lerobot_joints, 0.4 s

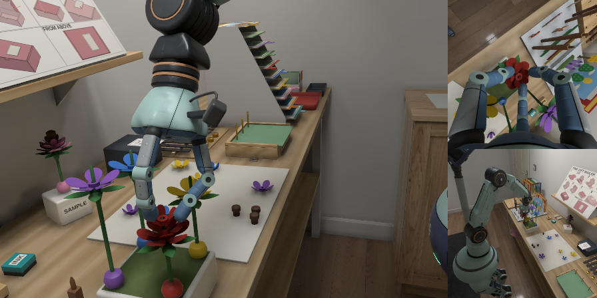R joints -22 22 107 38 39 -36, 427 295 995, 1 46 -89, 87 43 24, 29, tips 0 -24 146, 19 11 146, -19 12 147. Torso joints 284. Base. Camera 191 677 1236, 34 -87 -36, -94 -33 -7
{"j1.pos": -22.5, "j2.pos": 22.0, "j3.pos": 107.1, "j4.pos": 37.5, "j5.pos": 38.7, "j6.pos": -35.6, "grip.pos": 21, "thumb_x.pos": 0.0, "thumb_y.pos": -24.1, "thumb_z.pos": 146.4, "index_x.pos": 18.6, "index_y.pos": 10.6, "index_z.pos": 146.1, "middle_x.pos": -19.0, "middle_y.pos": 11.8, "middle_z.pos": 146.5, "t1.pos": 284.0, "forward.pos": 0.0, "left.pos": 0.0, "turn_left.pos": 0.0}

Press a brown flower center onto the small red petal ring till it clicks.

{"j1.pos": -22.5, "j2.pos": 22.0, "j3.pos": 107.1, "j4.pos": 37.5, "j5.pos": 38.7, "j6.pos": -35.6, "grip.pos": 27, "thumb_x.pos": 0.0, "thumb_y.pos": -26.7, "thumb_z.pos": 146.4, "index_x.pos": 22.8, "index_y.pos": 13.3, "index_z.pos": 146.1, "middle_x.pos": -23.6, "middle_y.pos": 13.7, "middle_z.pos": 146.5, "t1.pos": 284.0, "forward.pos": 0.0, "left.pos": 0.0, "turn_left.pos": 0.0}
